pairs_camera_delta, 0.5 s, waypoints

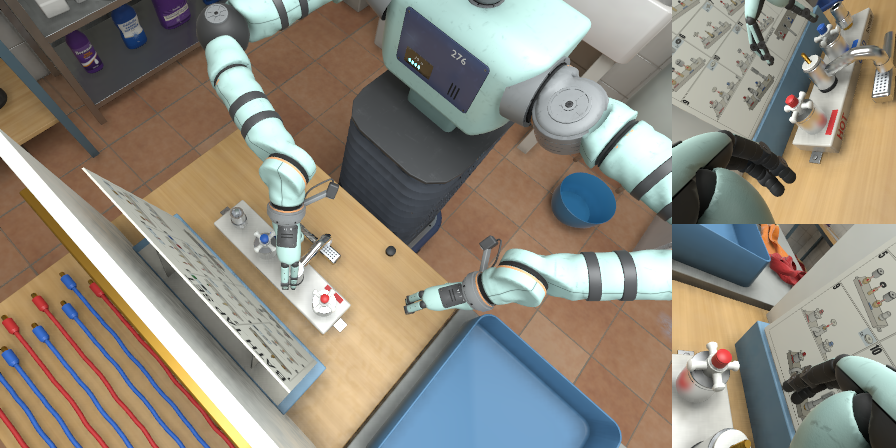R -84 71 751, -7 37 92, -7 92 -38, 81, tips 13 -10 103, 19 89 104, 5 88 105. L 173 153 744, -9 38 92, 97 -16 16, 45, tips 12 -11 104, 20 -68 105, 5 -68 105. Base. Camera 881, 9 -38 -92

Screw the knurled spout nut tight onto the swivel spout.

R: position x=-17 y=-45 z=+29 rotation rx=-0.1 ry=+0.7 rz=+1.8 grip=-19 thumb thumb_x=+0 thumb_y=+13 thumb_z=+1 index index_x=+1 index_y=-16 index_z=+1 middle middle_x=+0 middle_y=-12 middle_z=+0 | L: position x=+0 y=+0 z=+0 grip=+1 thumb thumb_x=+0 thumb_y=+0 thumb_z=+0 index index_x=+0 index_y=+0 index_z=+0 middle middle_x=+0 middle_y=+0 middle_z=+0 | base forward=+0 left=+0 turn_left=+0.0
